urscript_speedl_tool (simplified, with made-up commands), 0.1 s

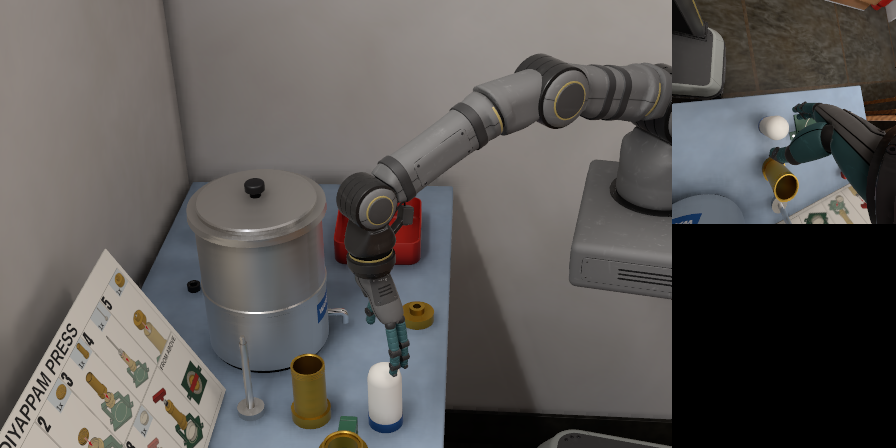R 14 877 1138, -26 84 48, 41 54 -74, 70, tips 12 30 105, 21 111 91, 3 115 97. Base. Camera 1780, -3 53 85, 100 5 0

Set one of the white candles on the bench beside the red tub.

speedl(in_tool([-0.008, 0.077, 0.119, -0.07, 0.02, 0.04]), a=5)
rq_move(33)
set_thumb([0.000, 0.000, 0.000])
set_index([0.000, 0.000, 0.000])
set_middle([0.000, 0.000, 0.000])
set_base([0.000, 0.000, 0.00])
